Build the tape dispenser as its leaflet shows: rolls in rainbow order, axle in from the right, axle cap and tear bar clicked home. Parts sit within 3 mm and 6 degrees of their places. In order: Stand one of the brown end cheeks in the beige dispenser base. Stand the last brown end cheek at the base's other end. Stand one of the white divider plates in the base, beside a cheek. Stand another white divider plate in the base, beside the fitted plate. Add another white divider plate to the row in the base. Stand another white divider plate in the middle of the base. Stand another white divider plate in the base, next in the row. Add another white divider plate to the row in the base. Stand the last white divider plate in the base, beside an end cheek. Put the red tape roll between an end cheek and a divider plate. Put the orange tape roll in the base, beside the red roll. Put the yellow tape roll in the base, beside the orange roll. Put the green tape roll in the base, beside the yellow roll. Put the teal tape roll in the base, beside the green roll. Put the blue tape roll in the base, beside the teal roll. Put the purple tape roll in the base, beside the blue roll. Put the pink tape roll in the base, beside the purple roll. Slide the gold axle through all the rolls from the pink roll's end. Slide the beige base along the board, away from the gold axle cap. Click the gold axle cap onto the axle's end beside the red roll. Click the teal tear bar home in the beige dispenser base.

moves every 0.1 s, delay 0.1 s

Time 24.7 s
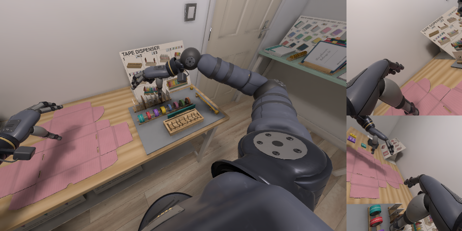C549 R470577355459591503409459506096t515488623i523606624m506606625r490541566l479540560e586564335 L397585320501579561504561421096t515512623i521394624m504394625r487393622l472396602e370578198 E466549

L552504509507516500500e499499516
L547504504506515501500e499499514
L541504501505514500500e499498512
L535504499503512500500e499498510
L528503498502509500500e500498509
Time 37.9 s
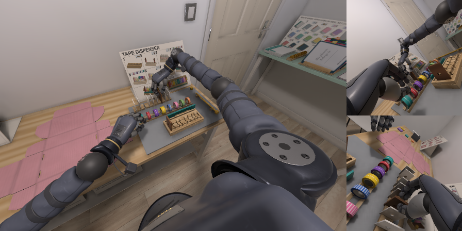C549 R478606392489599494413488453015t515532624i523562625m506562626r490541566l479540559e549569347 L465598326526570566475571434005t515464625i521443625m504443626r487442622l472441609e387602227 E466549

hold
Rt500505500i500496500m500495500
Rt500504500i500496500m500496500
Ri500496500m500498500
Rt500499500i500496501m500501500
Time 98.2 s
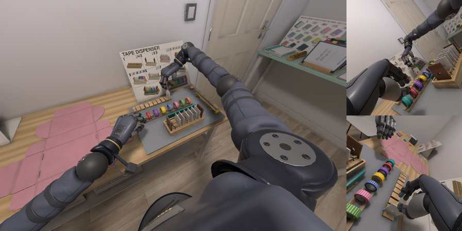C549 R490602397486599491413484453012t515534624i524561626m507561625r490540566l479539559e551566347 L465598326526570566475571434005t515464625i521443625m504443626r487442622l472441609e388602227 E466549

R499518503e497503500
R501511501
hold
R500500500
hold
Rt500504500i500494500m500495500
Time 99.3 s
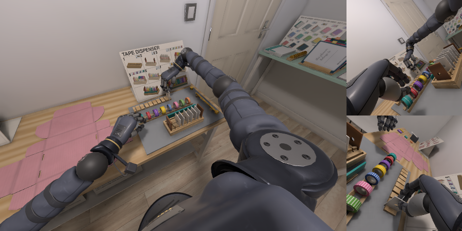C549 R490607398487599492413484453001t515538625i525553625m507553626r490540566l479539559e550567347 L465597326526570566475571434005t515464625i521443625m504443626r487442622l472441609e387602227 E466549

Rt501507497i498498499m499498498r500500499l500500499
Rt502514495i498495498m499495497r500500497l500500497
R500497500t502517494i498493497m499493496
R500487499t502515495r500500497l501500497
R502476496t501514495i498491497r500500497l501501498
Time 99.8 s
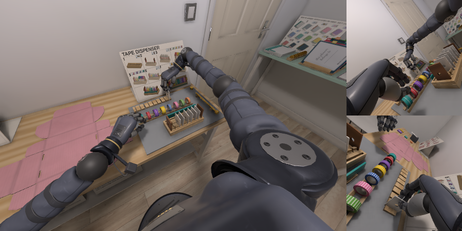C549 R490605398487599492413484453000t515540623i523553625m506553625r490540563l479539556e550566347 L465598326526570566475571434005t515464625i521443625m504443626r487442622l472441609e387602227 E466549

R509472484501501500500l501501498
R515475471502501499500r500500497l500500498
R516481460502501499500l500500498
R511487453502501500500r500501497l500500498e551498483
R503494449502501501500
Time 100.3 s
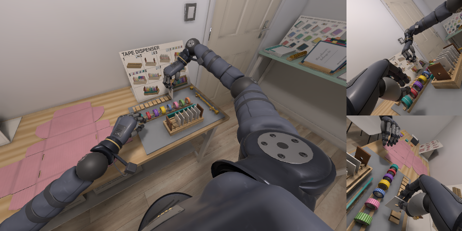C549 R496593382488599497412488454000t515540624i523553626m506553625r490540559l479540553e573566342 L465597326526570566475571434005t515464625i521443625m504443626r487442622l472441609e387602227 E466549

R497499448502501502500r500501498l500501498
R495500448502500502500
R495500449502500502500r500501498
R498502452501500503500
R503504456500500504500
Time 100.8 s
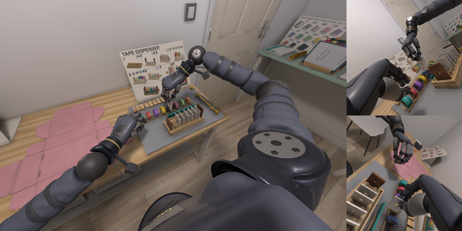C549 R494592356485599502412487455000t515540624i523553626m506553625r490542557l478541551e587564334 L465597326526570566475571434005t515464625i521443625m504443626r487442622l472441609e387602227 E466549

R509504464498500505500r499502499l500501500
R512505471496500505500
R513505478495500504500
R512504485496500504500
R507503493
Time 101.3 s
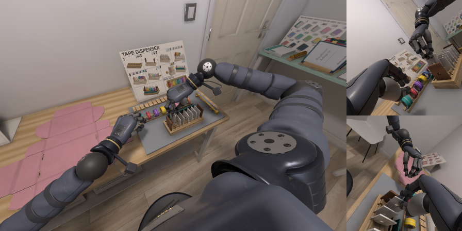C549 R500595339476597497413477456000t515540624i523553626m506553625r490543556l478542551e603557322 L465597326526570566475571434005t515464625i521443625m504443626r487442622l472441609e387602227 E466549

R502501498
R500500500499500500500
hold
hold
hold
R500501500498499500500
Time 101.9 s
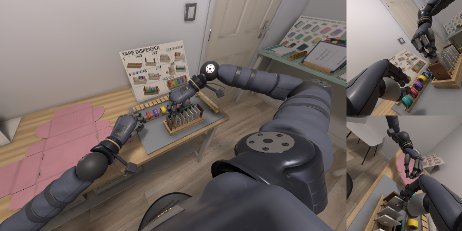C549 R501595338476597496413476456000t515540624i523553626m506553625r490543556l478542551e603556321 L465597326526570566475571434005t515464625i521443625m504443626r487442622l472441609e387602227 E466549

R499501501496498500500
R499501501496498499500
R500501501496499499500
R500503499
R500504499
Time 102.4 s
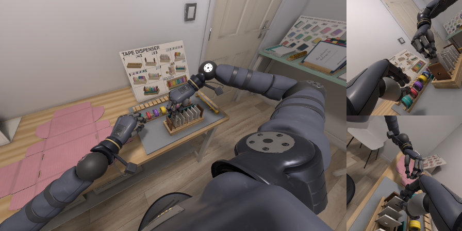C549 R500596338477597489414474455000t515540624i523553626m506553625r490543556l478542551e601558323 L465598326526570566475571434005t515464625i521443625m504443626r487442622l472441609e387602227 E466549

R500504500t500514495i498492496
R499504500
R499504499501500501500
R501504499
R502503499502500501500
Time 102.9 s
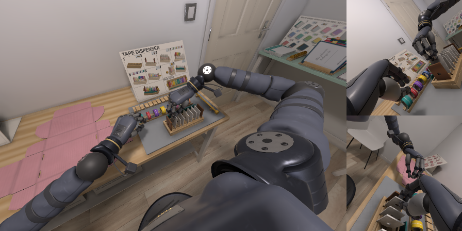C549 R500598338476596490414474455000t514540624i523552625m506553625r490543556l478542551e602558323 L465597326526570566475571434005t515464625i521443625m504443626r487442622l472441609e387602227 E466549

R502503499503500501500
R502505499502500501500
R501506498502500500500
R500500500500500500500
hold
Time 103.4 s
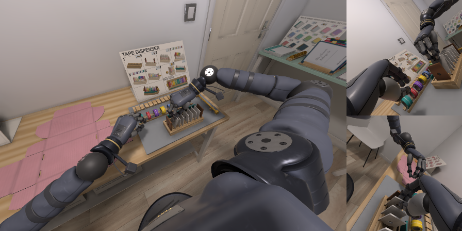C549 R501599337475596493415474454000t514540624i523552625m506553625r490543556l478542551e603557321 L465597326526570566475571434005t515464625i521443625m504443626r487442622l472441609e387602227 E466549

hold
hold
hold
hold
R499500501
